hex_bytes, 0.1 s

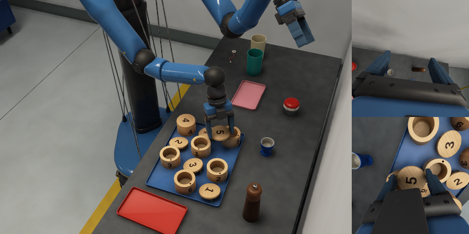R 99 1050 943, 9 95 -29, -97 2 -23, 74. L 348 675 962, 39 66 -64, -47 -45 -76, 94. Camera 1146, -5 71 70, 100 6 0

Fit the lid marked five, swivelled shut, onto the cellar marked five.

7B77367F77F27DB80B57D800800800800800800000
